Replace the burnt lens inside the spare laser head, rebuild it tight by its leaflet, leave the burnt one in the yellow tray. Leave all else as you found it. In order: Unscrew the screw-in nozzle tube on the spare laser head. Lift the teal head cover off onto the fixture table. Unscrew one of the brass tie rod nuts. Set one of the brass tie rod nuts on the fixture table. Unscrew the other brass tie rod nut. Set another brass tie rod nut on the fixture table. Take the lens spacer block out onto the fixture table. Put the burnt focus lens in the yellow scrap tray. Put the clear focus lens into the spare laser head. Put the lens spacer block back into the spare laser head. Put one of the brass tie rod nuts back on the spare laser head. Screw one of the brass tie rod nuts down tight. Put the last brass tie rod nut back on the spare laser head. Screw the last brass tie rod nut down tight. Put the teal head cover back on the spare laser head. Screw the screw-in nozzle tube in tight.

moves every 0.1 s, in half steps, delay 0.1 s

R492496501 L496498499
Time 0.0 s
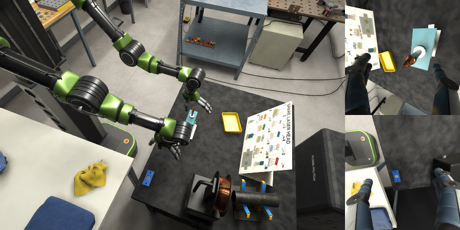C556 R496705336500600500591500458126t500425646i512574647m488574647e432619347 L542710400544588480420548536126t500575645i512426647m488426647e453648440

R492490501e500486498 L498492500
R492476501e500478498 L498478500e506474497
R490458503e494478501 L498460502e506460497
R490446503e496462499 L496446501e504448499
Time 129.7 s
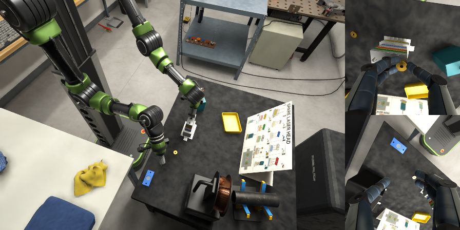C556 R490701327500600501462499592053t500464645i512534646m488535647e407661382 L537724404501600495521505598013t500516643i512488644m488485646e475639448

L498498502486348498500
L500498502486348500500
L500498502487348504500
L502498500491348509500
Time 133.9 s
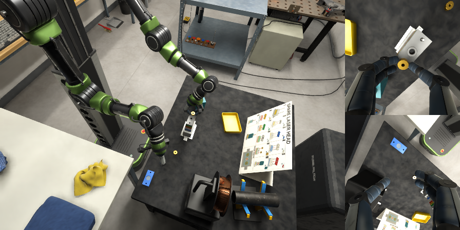C556 R490701327500600501462499592053t500464645i512534646m488535647e407661382 L538722403507600497401507491022t500522644i512484644m488481645e485635454

L495496505504650486500
L495496503508650489500
L497496504513650494500
L500498502516650498500
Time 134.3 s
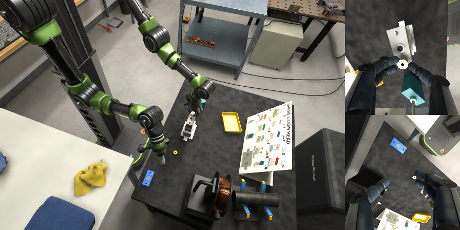C556 R490701327500600501462499592053t500464645i512534646m488535647e407661382 L537722403509599491430513571021t500520643i512484644m488481645e483633449

L500498500518650503500
L502498500516650504500
L500498502512652504500
L500498502508652501500
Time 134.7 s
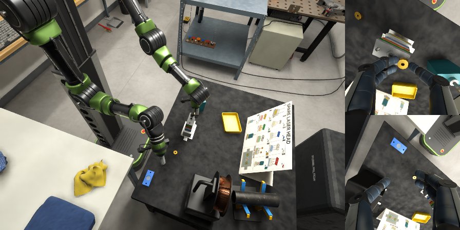C556 R490701327500600501462499592053t500464645i512534646m488535647e407661382 L538722403499600495521505598021t500520643i512484644m488481645e476637447

L499498504504652499500
L497498504500650498500
L497498504500650498500
L498500502498650498500t500500499
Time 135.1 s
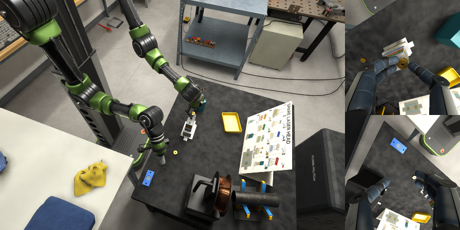C556 R490701327500600501462499592053t500464645i512534646m488535647e407661382 L538722403496600499583504555021t500520643i512484644m488481645e468646454

L500500500498644498500t500500499
L500502500496628497500t500500501
L502502500496604497500t500499500
L500502500496578497500t500499500
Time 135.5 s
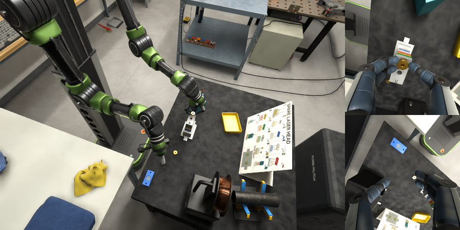C556 R490701327500600501462499592053t500464645i512534646m488535647e407661382 L537723403496600502595504470022t500521644i512484644m488481645e460653466

L500502500496554497500
hold
L500500502
Li500501500
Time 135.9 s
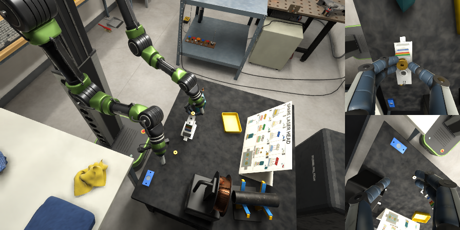C556 R490701327500600501462499592053t500464645i512534646m488535647e407661382 L538723403498600502586503449021t500520643i512484644m488481645e459654467

hold
hold
L498498502t500500502i500495502m500502501
hold
Lt500499502m500503501
